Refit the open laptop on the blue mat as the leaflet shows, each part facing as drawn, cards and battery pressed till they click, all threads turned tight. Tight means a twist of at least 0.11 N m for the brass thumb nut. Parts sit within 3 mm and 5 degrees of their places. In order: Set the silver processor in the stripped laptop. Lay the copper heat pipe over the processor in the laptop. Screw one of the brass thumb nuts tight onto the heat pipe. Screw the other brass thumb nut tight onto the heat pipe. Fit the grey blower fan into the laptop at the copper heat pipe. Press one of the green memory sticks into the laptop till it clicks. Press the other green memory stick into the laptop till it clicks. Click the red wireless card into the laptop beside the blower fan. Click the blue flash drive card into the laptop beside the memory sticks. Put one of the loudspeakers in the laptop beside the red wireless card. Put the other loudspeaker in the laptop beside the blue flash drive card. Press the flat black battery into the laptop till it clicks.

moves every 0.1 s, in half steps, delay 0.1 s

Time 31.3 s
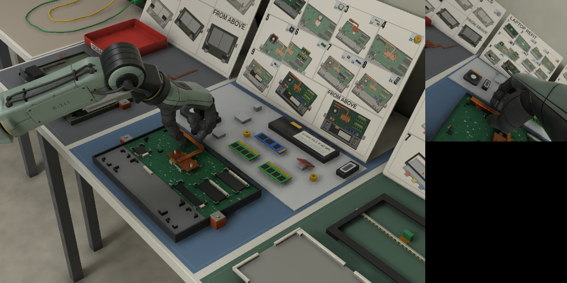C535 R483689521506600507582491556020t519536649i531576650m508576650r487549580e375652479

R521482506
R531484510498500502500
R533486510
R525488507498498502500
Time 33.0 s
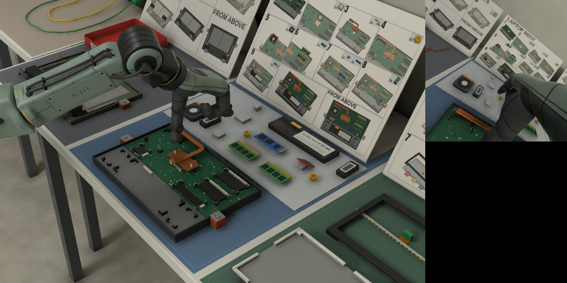C535 R490683523505600505582493557080t519489648i521624648m507552592r487549580e384650481

Rm500500499
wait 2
R506500501t500507501i499491502
R514498503t500510501i499488502
R515496505t500512501i500487501
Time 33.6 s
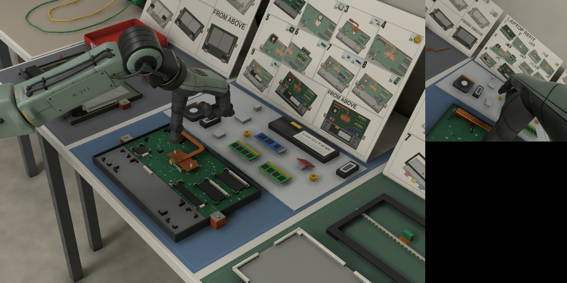C535 R491684523505600505582493557079t519489648i520623649m508552590r487549580e385650481

R515496505500498502500t500511500i500489500
R515496505498498502500t500511500i500490500
R515498505t500510500i500490496
R515498505t500510495i500490489
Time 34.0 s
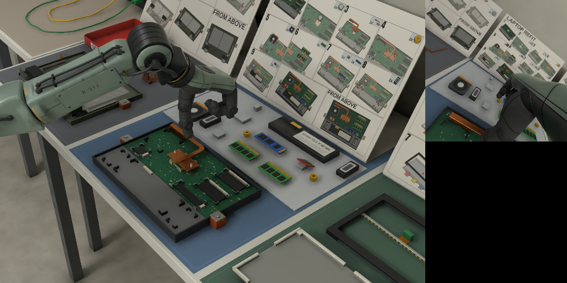C535 R494683524504600504581495558056t519504649i519606650m508552590r487549580e389649482

R518498503t501511488i502490485
R521498506498500502500t502509484i503491485
R523500506t501506488i502491492
R523500506500498502500t501506492i501491497
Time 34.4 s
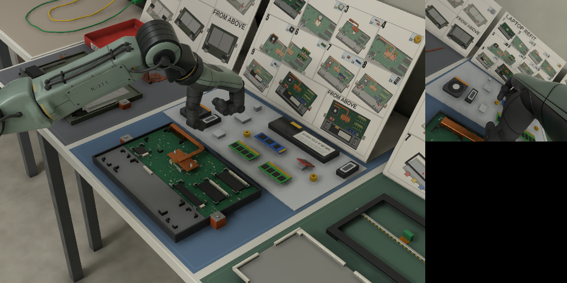C535 R498683525503600503581496558033t521519637i521591634m508552590r487549580e393648483

R523502506t501508495
R525500507498498500500t501510497i501494499
R523500506i501495500
R521504506498500502500t500503500
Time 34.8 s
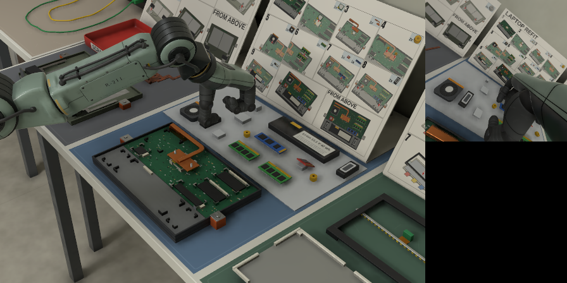C535 R503683527502600503581497559020t522528629i523581631m508552589r487549580e399646485

R519508506i500498500
R519510506t500501500
R515512505498498500500t500503500
R515512505t500500499i500498499
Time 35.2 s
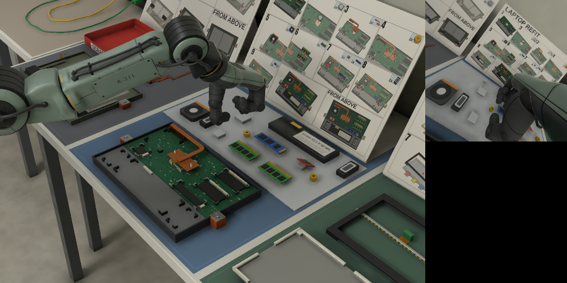C535 R508685528501600501580499559014t522532629i523578631m508552589r487549580e405644486

R515514505500498502500t501503499i501496498m500500498r500500498
R513516505t500501500i500499500m500500501r500499500
R514514503498500500500t500502500i500499500m500500499r500500499
R510512502498500500500t500501501i500502501m500500501r500500501
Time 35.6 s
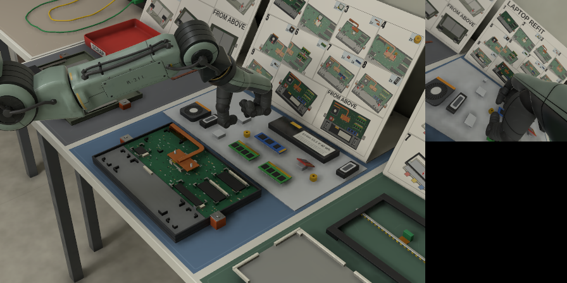C535 R511688529500600501580500561010t523534628i524575629m508552589r487548579e407643487

R507512503
R504512503
R502512500
R502512500
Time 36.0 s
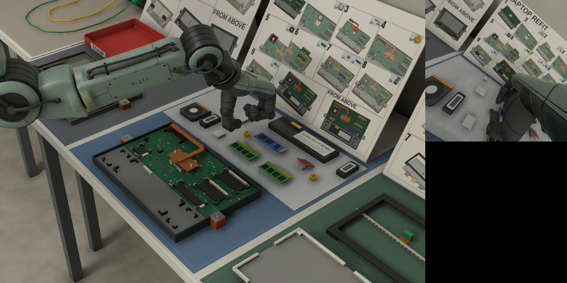C535 R513690530500600500580501561010t523535629i524577630m508552589r487548580e409642487

R502512500
R502512500
R500512500
R500506500
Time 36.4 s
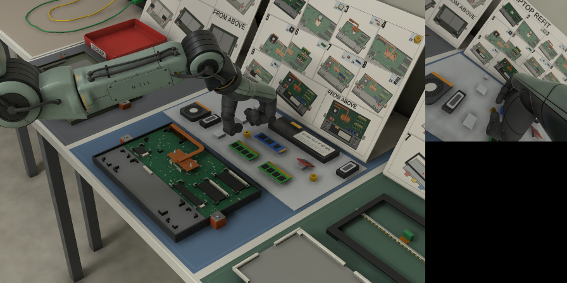C535 R513694530500600500579501561010t523535629i524577630m508552589r486548580e409642487

hold
hold
hold
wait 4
R502506500
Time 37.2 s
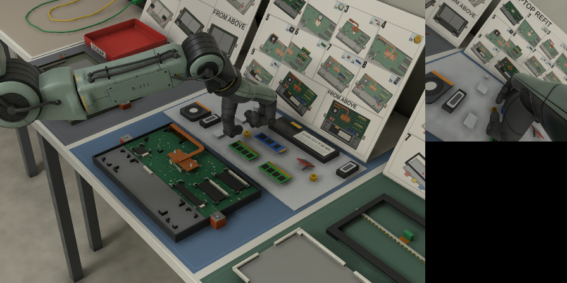C535 R513694530500600500580500561010t523535629i524577630m508552589r486548580e409642487

R502514498500498500500
R502516498
R500514498
R500510500
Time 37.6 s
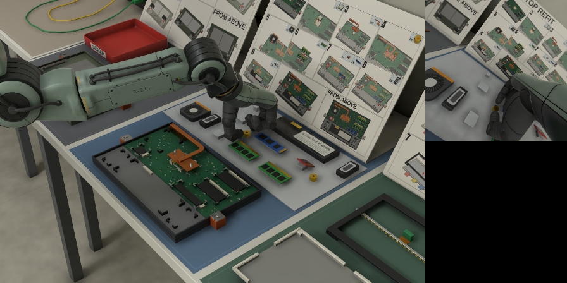C535 R514697529500600500579500561010t523535629i524577630m508552589r486548580e409642487

R500506500
hold
R500502500
Rt500502500i500499500
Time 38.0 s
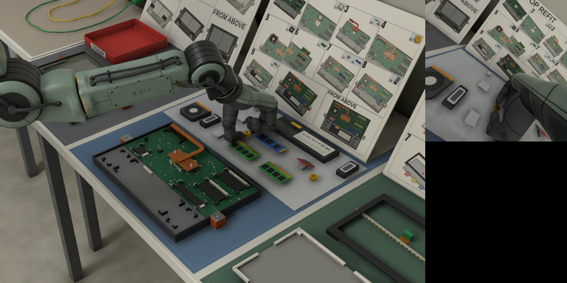C535 R514698529500600500579500561010t523535629i524577630m508552589r486548580e409642487

Rt500505500i500495500
hold
Ri500495500
R500500500i500495500
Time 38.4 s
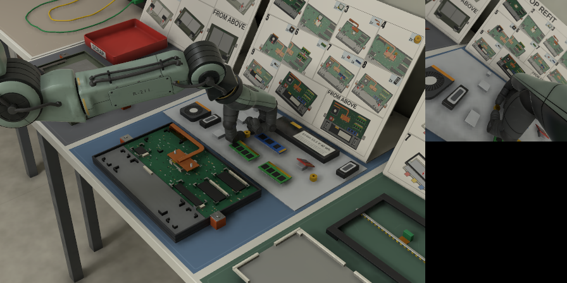C535 R514698529500600500579500561004t523539629i524573630m508552589r486548580e409642487

Ri501495500
Rt500498499i500500499
Rt500501498i500499498m500500498r500500498
Rt500504497i500497498m500500496r500500496
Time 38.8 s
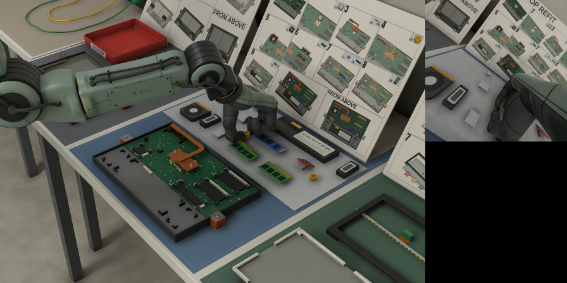C535 R514698529500600500579500561004t522538629i524570630m508552589r486548580e409642487

hold
Rt501505499i501495499m500500496r500500496
Rm500500496r500500497
Rt501505499i501495498m500500496r500500497
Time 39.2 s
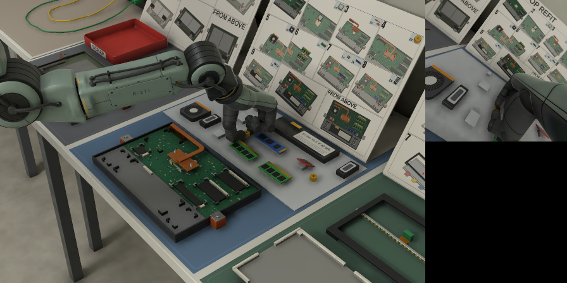C535 R514698529500600500579500561001t522540628i525569630m508552584r487549575e409642487

Ri501495498m500500496r500501497
Rt501506498i501494498m500500496r500501497
R500496500m500500496r500501497
R496482499
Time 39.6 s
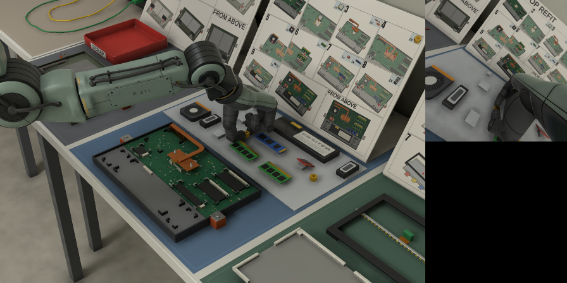C535 R514698529500600500579500561001t522541628i525569631m508553578r486550570e409642487

R491466496m500501498r500501498
R472458485500490500500
R451460470500480500500
R432474461500476500500m500501499r500501499
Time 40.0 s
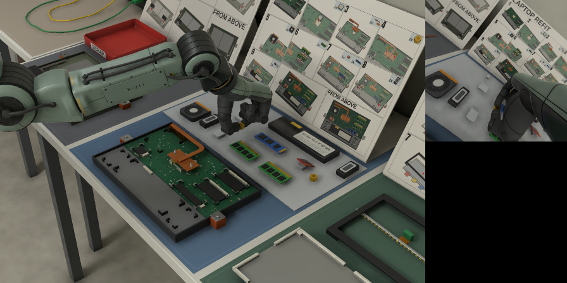C535 R509691527500600500576500565001t522541628i525569631m508553576r486551569e407643486

R421490457500474502500
R417498456500472502500
R419502454500472502500
R423504457499474504500
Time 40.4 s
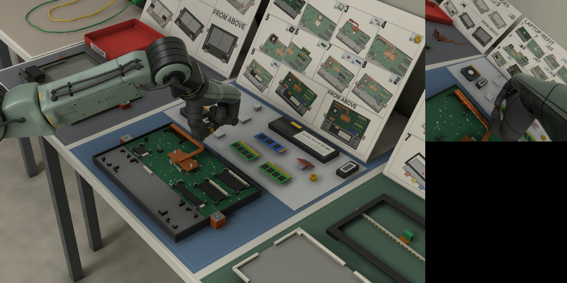C535 R492688517501600500561499579002t522541628i525569631m508554576r486551568e395648481

R430504460499478504500
R443508469500482502500
R457510478500488502500
R478508488500494502500
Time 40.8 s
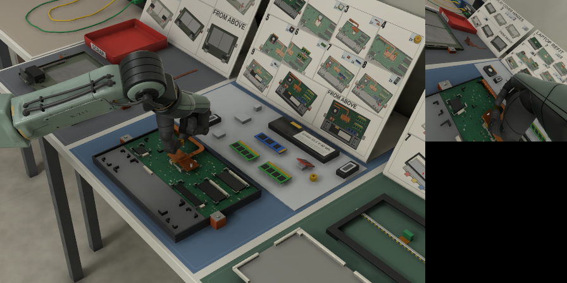C535 R478689510501600500549499587002t522541628i525569631m508554576r486551568e384650478

hold
hold
R500500500500500502500
hold
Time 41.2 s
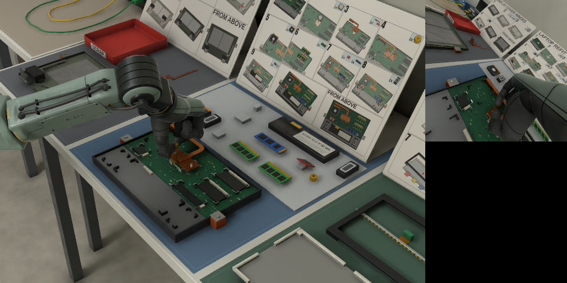C535 R477690508500600500548500588002t522541628i525569631m508554576r486551568e382651477

hold
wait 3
Rt502505499i501494497
hold
R500502500
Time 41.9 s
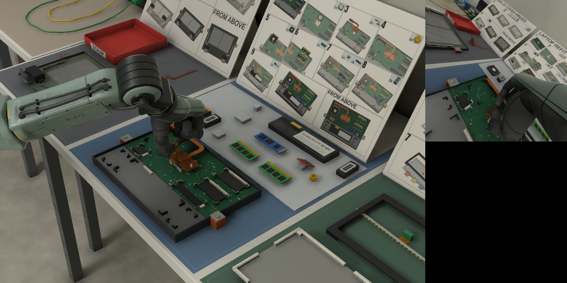C535 R477690508500600500548500588002t523540629i525568631m508554576r486551568e383651477

R500504500
R500508502
R500512502
R500510500
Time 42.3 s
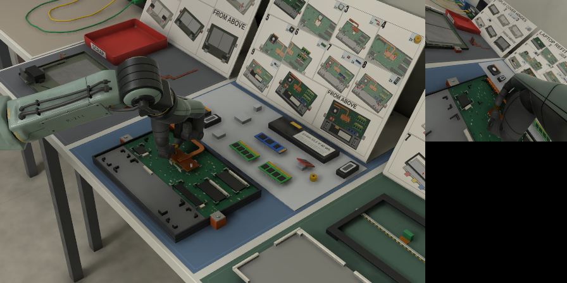C535 R477691509500600500548500588002t523540629i525568631m508554576r486551568e382651477

hold
R500502500
hold
hold
R498500500500514500500
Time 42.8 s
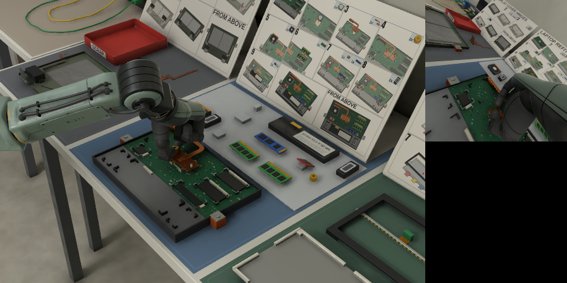C535 R477692509500600500548500588002t523540629i525568630m508554576r486551568e383651477

R498500498500530500500
R498502498500536500500
R498502498500536500500
R498500498500536498500
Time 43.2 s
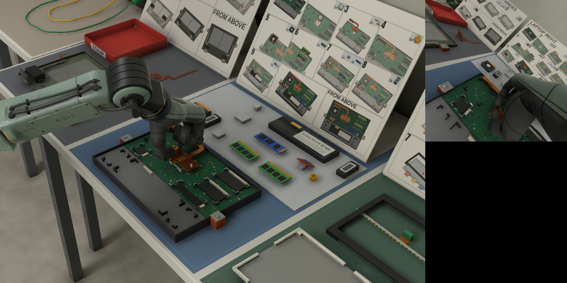C535 R477692508500600500565500576002t523540629i525568630m508554576r486551568e378651477

R498500500500534498500t501504498i500496498
R498500500500522500500t500501499i500499499
Rt500499500i501500500
Ri501500500
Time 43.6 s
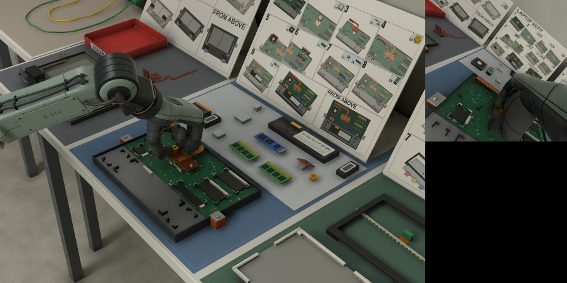C535 R477692508500600500579500561003t523540629i524569631m508554576r486551568e372652477

Rt500499500i500501500
Rt500499500
Rt500497500i499503500
hold
Rt501499500
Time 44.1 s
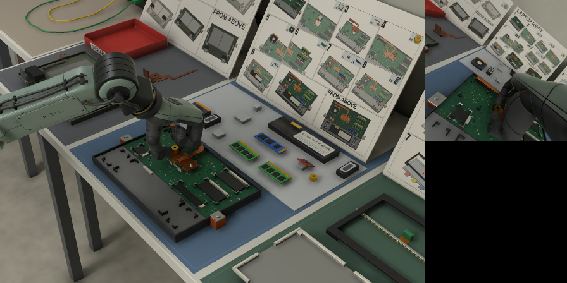C535 R476692508500600500579500561007t522537629i524572631m508554576r486551568e372652477

Rt500501500i500502500m500499506r500498505
R496500499t500502500m500499507r500499506
R478498498m500500507r500499506
R462496497m500500507r500499506
R478498500m500499506r500498505
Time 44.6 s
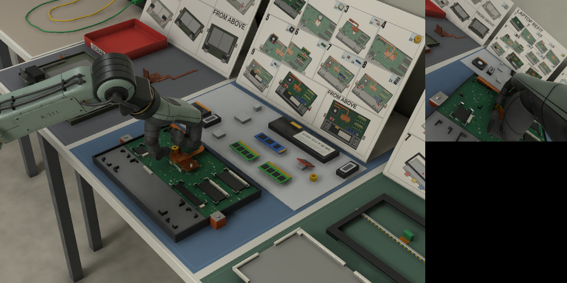C535 R475692508500600500579500561007t523538629i524575631m508553582r486550574e370652477

R504500501i500497499
R521500498i499497499
R522500492
R516500483i499498499
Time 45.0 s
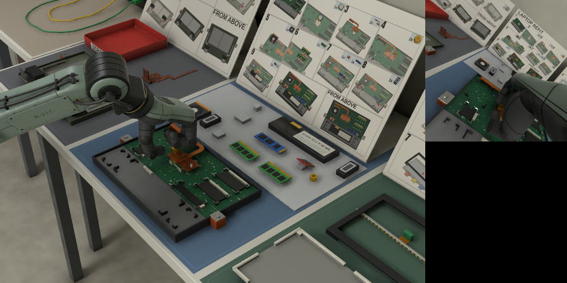C535 R473692508500600500579500562006t523538629i524574631m508552588r486548578e369652477

R506500477i500498499
R497500475
R494500480i500495498
R519502510
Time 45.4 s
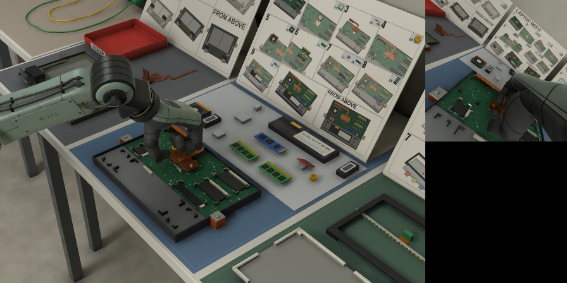C535 R476691504500600500579500561007t523539629i523578632m508552588r486548578e371652477

R542502534i501493498
R527500528i500497499
R497498507i500501500m500500501r500500501
R481498505t501503499i499503501
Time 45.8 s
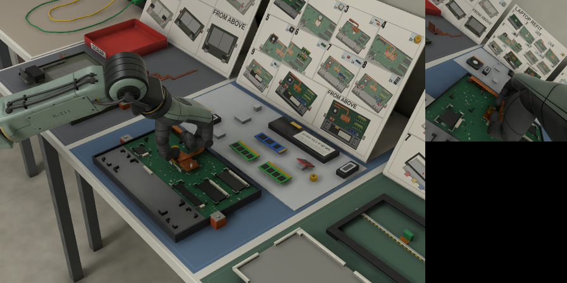C535 R481692508499600500579501561007t521536630i524571630m508552588r486548579e376652478

R478500510t502503499i500502501
R483500517
R492500521t503503499
R504500523
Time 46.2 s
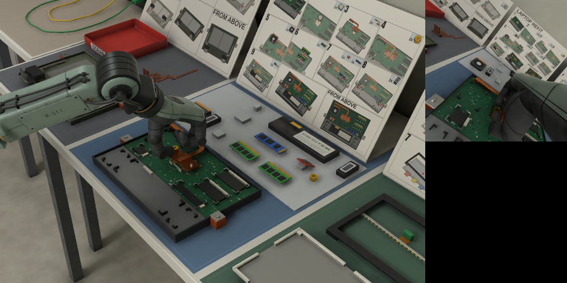C535 R477692509500600500579500561007t521537629i524574631m508552589r486548579e373652478

R506500520t502505498
R481500490
R456500465t500505498
R470500474t499501500
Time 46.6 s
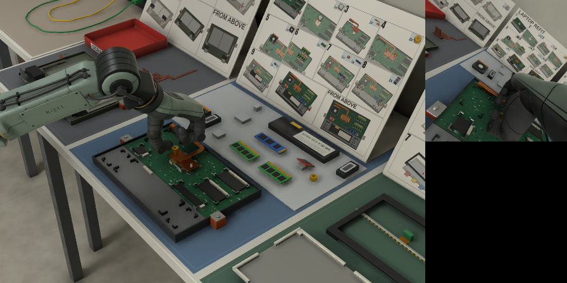C535 R476692511500600500579500561004t524540628i524574631m508552589r486548579e371652478

R503498494t499498501
R521500498
R522502492
R518500481t499499500i498503501
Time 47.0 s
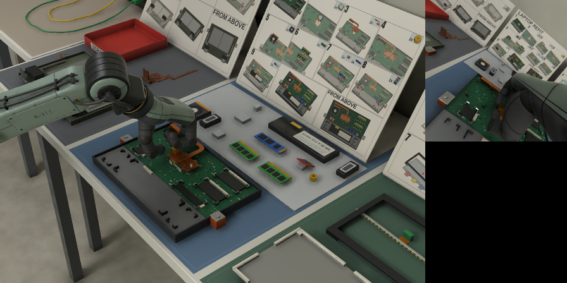C535 R473692509500600500579500562003t523539629i525572630m508552589r486548579e369652477

R516498468
R508500461i498502501
R499502475i500497499
R519500510
